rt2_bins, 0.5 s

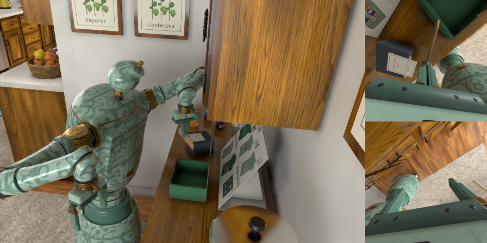R 358 -445 131, 0 0 -100, 0 -100 0, 110. L 386 146 147, 0 2 -100, -61 -79 -2, 2. Base. Camera 932 -955 859, -40 79 -47, 88 47 4

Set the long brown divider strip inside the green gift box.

0 128 128 128 128 128 128 0 145 43 122 127 127 55 255 128 128 128
